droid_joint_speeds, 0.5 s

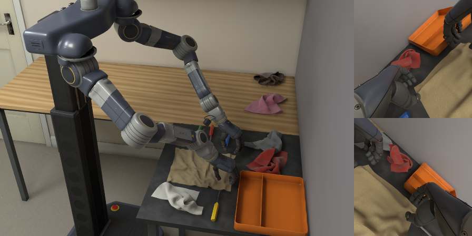R joints 18 60 -114 60 27 -32 74, 575 -43 41, 2 5 -100, 97 24 3, 31, tips 15 23 124, 21 69 125, 4 70 125, -13 69 122, -28 71 109. L joints 37 60 -117 68 24 -30 72, 565 149 41, 2 -5 -100, -99 13 -3, 31, tips 15 -24 124, 21 -70 126, 4 -70 125, -12 -70 122, -28 -72 109. Torso joints 706. Base. Camera 761 -1295 1129, -25 81 -54, 96 29 -1

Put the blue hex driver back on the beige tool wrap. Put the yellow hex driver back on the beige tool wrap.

[0.01, 0.01, 0.00, 0.02, 0.00, -0.01, 0.00, 0.68, 0.000, 0.000, 0.000, 0.000, 0.000, 0.000, 0.000, 0.000, 0.000, 0.000, 0.000, 0.000, 0.000, 0.000, 0.000, 0.00, 0.01, 0.00, 0.01, 0.01, 0.00, -0.01, 0.68, 0.000, 0.000, 0.000, 0.000, 0.000, 0.000, 0.000, 0.000, 0.000, 0.000, 0.000, 0.000, 0.000, 0.000, 0.000, 0.001, 0.000, 0.000, 0.000]
